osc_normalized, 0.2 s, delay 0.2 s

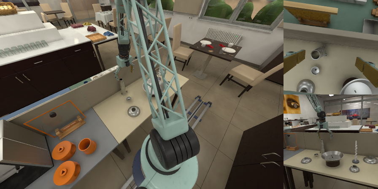R 759 -280 985, 16 0 -99, 0 -100 0, 176. Camera 37 156 1628, 48 -45 -76, -69 -73 0

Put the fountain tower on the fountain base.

[-0.003, 0.173, 0.021, 0.003, 0.063, 0.000, -1.00]
